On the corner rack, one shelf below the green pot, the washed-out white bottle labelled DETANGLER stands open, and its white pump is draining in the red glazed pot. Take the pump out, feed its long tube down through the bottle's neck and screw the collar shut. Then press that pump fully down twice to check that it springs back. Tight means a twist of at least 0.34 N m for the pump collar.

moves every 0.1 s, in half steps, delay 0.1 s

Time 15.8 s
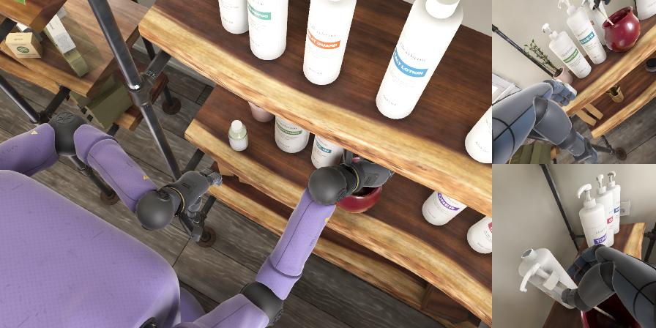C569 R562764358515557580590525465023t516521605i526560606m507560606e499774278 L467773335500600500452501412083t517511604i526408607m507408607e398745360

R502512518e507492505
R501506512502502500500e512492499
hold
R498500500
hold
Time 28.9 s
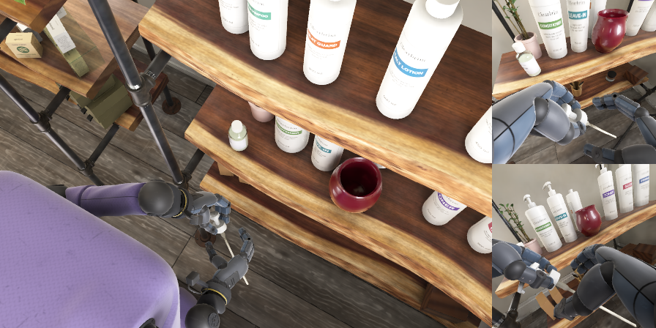C569 R480797314472550582595502532073t517496606i526585607m507585607e473773196 L474790325527583452453468418021t518475605i526438606m507438606e382780332

R552448504507522495500 L474486501505518495500e475496541
R561444526509528493500t500499500i500501500m500501500 L459478503507528489500e460496552
R570444539511530493500 L447472502508538487500e446498548
R573444543511530493500e505548577 L437466502510546485500
R575446543509528493500e514544584 L433464502510548483500
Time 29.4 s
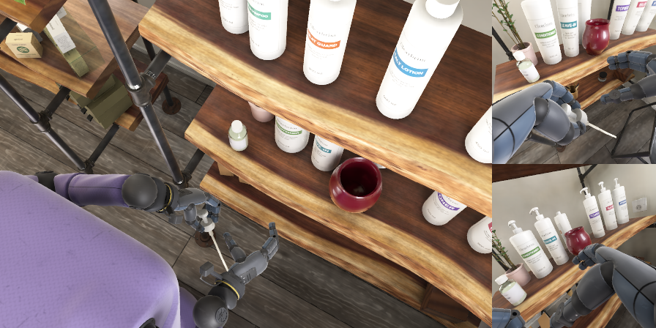C569 R496784318491545589599496512082t517489604i526592606m507592606e472778203 L465786325523584451436475427021t518475605i526438606m507438606e374779341

R575450543509526493500e520538585 L431464502510548481500t502467484
R577454544511522493500e528530584 L433464502508550481500
R579458544511518495500e537520581 L433464502508550483500
R581462544508514497500e545512576 L435464502508548481500
R585464545508510497500e550502571 L436464500509548479500
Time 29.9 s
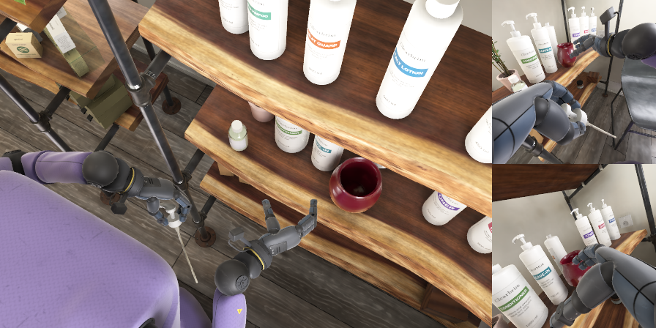C569 R518772331513537592599491489082t517489604i526592606m507592606e479787224 L447777325514586451408493462021t517475605i526438606m507438606e356776353

R587468545508506499500e557494563 L436464500509550479500
R587472543508502501500e562486554 L437464500508548481500
R589478543506498501500e565480548 L439464501509548479500
R587482543506496503500e563474542 L441464501509548477500
R584484540505494505500 L443464501509546475500
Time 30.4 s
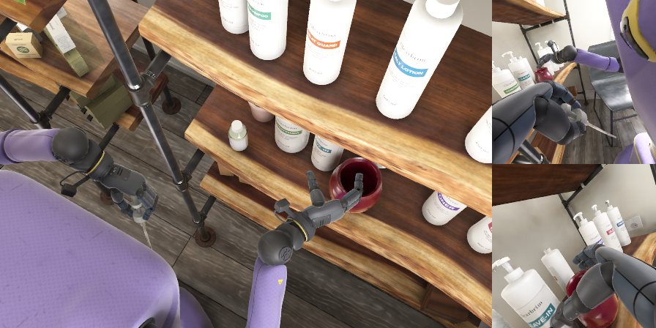C569 R544764345517530594599492485082t517489604i526592606m507592606e497783242 L429767326509588453402515510021t517475605i526438606m507438606e337767362

R578488536505492505500 L446464499509546475500
R573490533505490505500 L452462500511544473500
R569492530503490504500 L456462501514542471500
R563492528503490504500 L464462500518538470500
R557492525503492504500 L472462501522536468500
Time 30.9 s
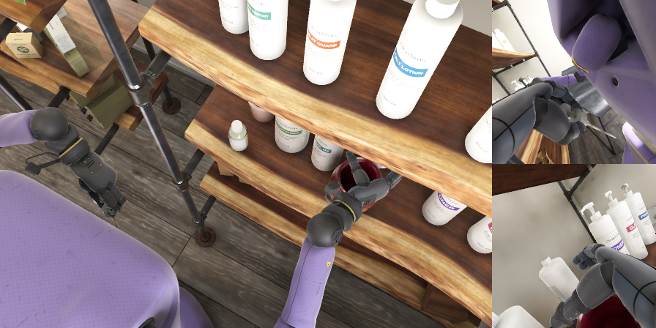C569 R562762354509526596600497492082t517489604i526592606m507592606e508776248 L417759326512590458418532546021t517475605i526438606m507438606e331763364

R544494519502494504500e536468518 L482464500524530471500
R529496512500496502500e527476511 L490468499523524473500
R514496504e513486508 L496474500521516478500
R504496500 L500482500516510486500
L500488500509506493500
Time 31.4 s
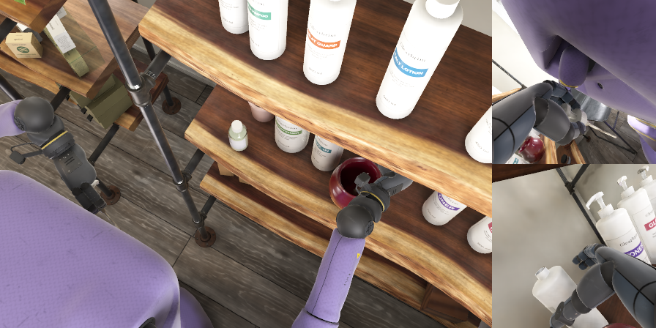C569 R573761358503525597600500497082t517489604i526592606m507592606e516769252 L413750327527593474443537573021t517475605i526438606m507438606e332759367

hold
hold
hold
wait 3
R496496498
hold
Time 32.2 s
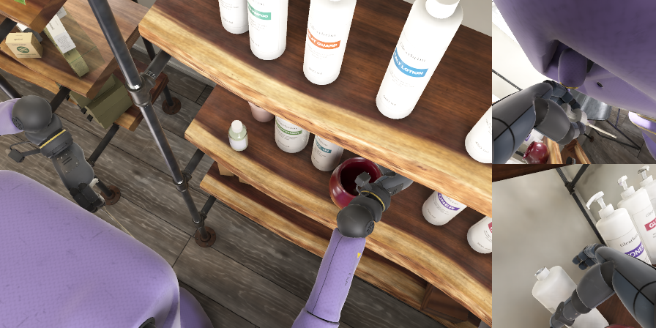C569 R573761358503525597600500496082t517489604i526592606m507592606e516769252 L414749327528593476445537575021t517475605i526438606m507438606e333759368

hold
hold
R501502508
R504508521
R505516541
R507520557502500500500
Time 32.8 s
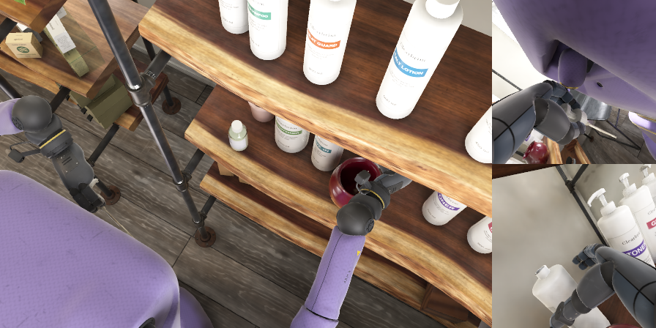C569 R574763362503525597600500496082t517489604i526592606m507592606e515769257 L414749327528593476445537575021t517475605i526438606m507438606e332759368

R507518561
R504512553
R500506536
R498500520
R499498506
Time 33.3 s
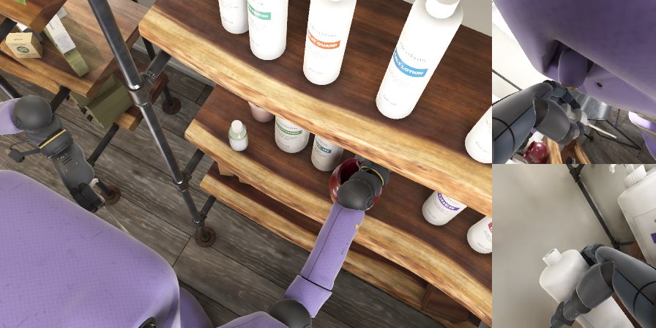C569 R575767375503524597600500497082t517489604i526592606m507592606e513768269 L414750327528593475445537575021t517475605i526438606m507438606e333759368

hold
hold
Rt500505501i500493500m500493500
Rt500511501i500487500m500487500
Rt500512501i500488500m500488500
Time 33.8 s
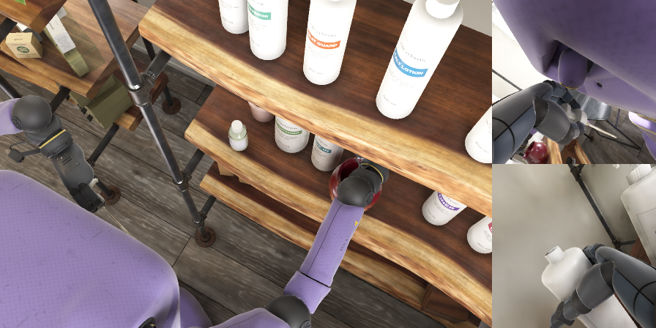C569 R575767376503524597600501497081t517492605i526589606m507589606e512768270 L414749327528593476445537575021t517475605i526438606m507438606e332759367

Rt500513500i500488500m500488500
Rt500504500i500497500m500499500
Rt500512501i500492500m500496500
Rt501525500i500483499m500491500
Rt502535496i500475496m500487499
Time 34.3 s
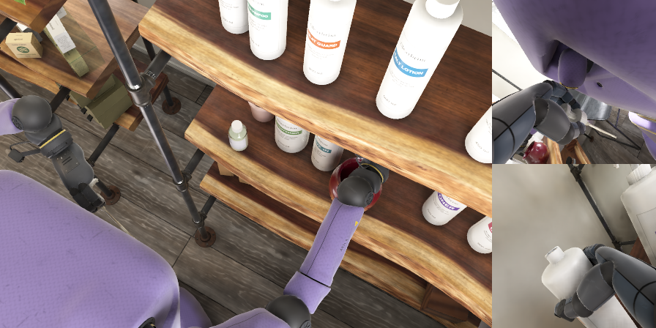C569 R575767376503524597600500497062t517502606i526580606m507580606e512768270 L414749327528593476445537575021t517475605i526438606m507438606e332759367

R498496500m500486499
R498494500t501534494i500472494m500483498
R498490498
R499478492500500498500
R502468486500498496500
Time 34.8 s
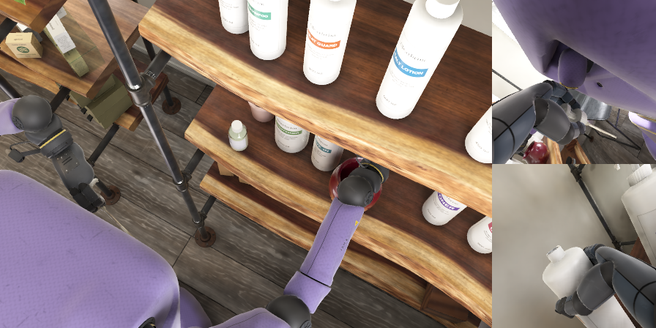C569 R575766376503524597600500497058t517505606i526579606m507579606e513767270 L414750327528593475445537575021t517475605i526438606m507438606e332759368

R505458474499498494500
R509450463499496492500e533482462
R510444453499496490500e536478450
R509444445499496490500
R503446440499496490500
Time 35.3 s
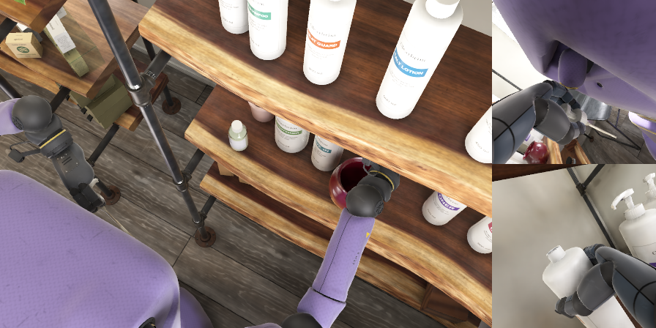C569 R577754367503525597600493499058t518505606i526579606m507579606e519764261 L414749327528593476445537575021t517475605i526438606m507438606e333759368

R500448437499494490500
R494454435497494494500
R488462430497496496500
R482472429498496498500 L498498498
R478482429e508476420
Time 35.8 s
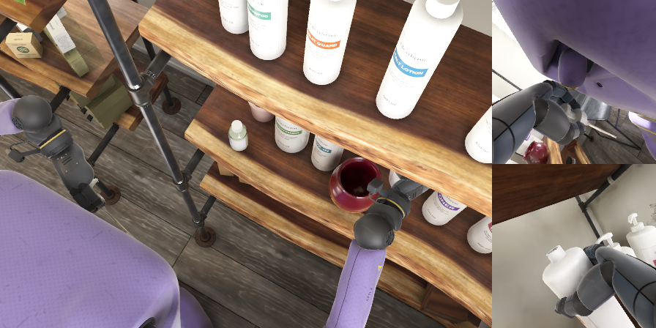C569 R576743349500526596599487503058t518505606i526579606m507579606e526758243 L414749327528593475445537575021t517475605i526438606m507438606e332759367

R475490426500496502500e502476418
R472500428500496504500e491480422 Lt502468484i500527487m500516494
R468510430499496506500e481488425
R464516431499496506500
R462524435501496508500
